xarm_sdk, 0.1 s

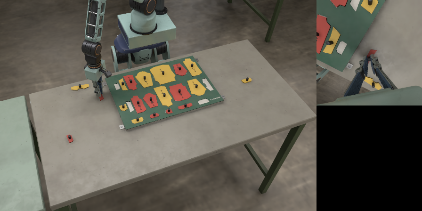R 284 -326 19, 0 0 -100, 76 -65 0, 11. Base. Camera 1440 -466 1222, -61 24 -76, 35 94 2
arm.set_servo_cartesian([283.9, -325.6, 19.0, -179.9, 0.1, 49.5])
arm.set_gripper_position(65)
base.move(0.0, 0.0, 0.0)

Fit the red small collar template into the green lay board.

arm.set_servo_cartesian([291.2, -318.8, 42.1, -180.0, 0.1, 49.3])
arm.set_gripper_position(0)
